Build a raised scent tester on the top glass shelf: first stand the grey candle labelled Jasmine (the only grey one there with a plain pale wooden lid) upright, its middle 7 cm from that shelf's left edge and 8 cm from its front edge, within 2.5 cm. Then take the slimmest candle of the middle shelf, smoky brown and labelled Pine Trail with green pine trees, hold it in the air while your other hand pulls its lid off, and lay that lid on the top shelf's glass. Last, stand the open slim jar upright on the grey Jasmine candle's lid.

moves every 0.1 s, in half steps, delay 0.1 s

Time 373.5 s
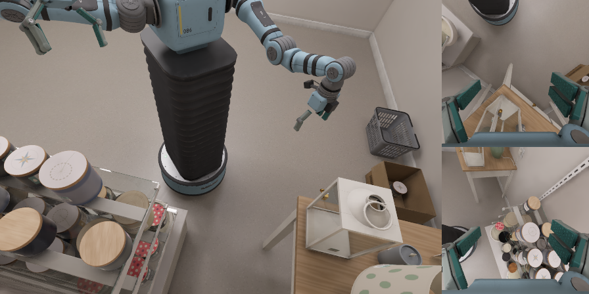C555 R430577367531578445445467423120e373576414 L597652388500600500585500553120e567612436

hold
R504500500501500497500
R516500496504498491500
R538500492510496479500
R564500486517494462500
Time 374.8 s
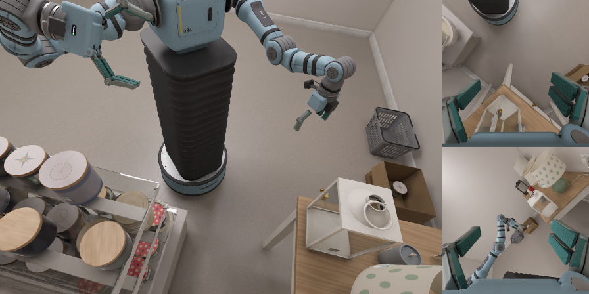C555 R473568350598517490480589459120e385595392 L597652388500600500585500553120e567612436

R473522294650538371500
R426544286648538363500
R393554310636536365500
R383572335627534369500
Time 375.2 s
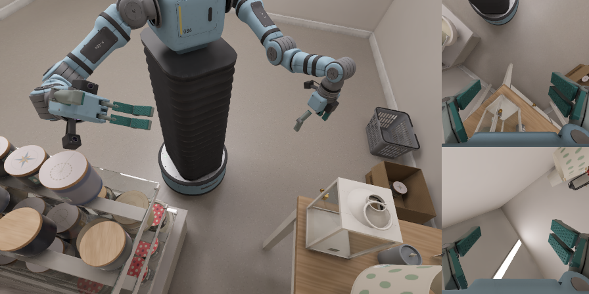C555 R465572311577458453563561548120e396618388 L597652387500600500585500553120e567612436

R402612363624528382500
R441666391628520393500
R490710427631508405500
R541736475634498419500
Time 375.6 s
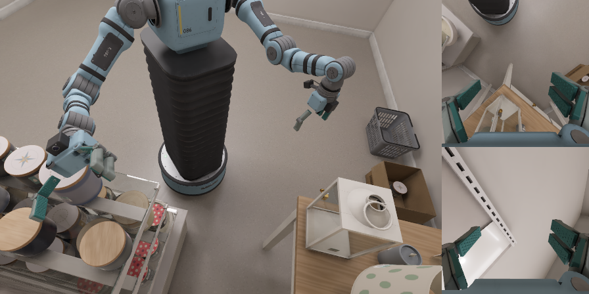C555 R448597285535478409576451542120e404629389 L597652388500600500585500553120e567612436

R578730526630488442500
R580682556608482484500
R547620557574478532500
R498568541542474571500
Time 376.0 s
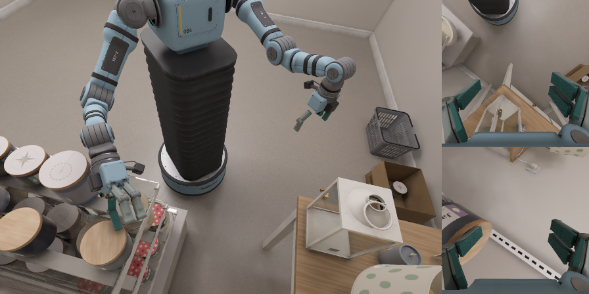C555 R461638289542540418556418489118e413636389 L597652387500600500585500553120e567612436

R458534519521474586500
R437514507515476584500
R430498508514478576500
R436488514514482564500
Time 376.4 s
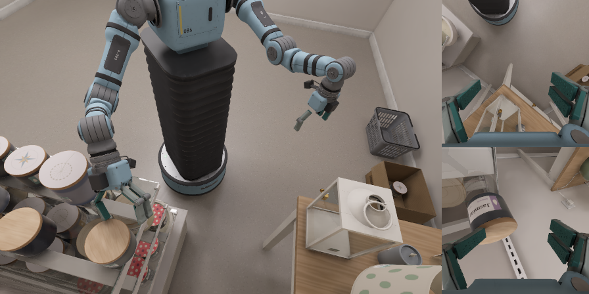C555 R453645293522570432593464493119e419632383 L597652387500600500585500553120e567612437

R447484520514486551500
R462486517513492536500
R474490511510496524500
R485496505507498514500
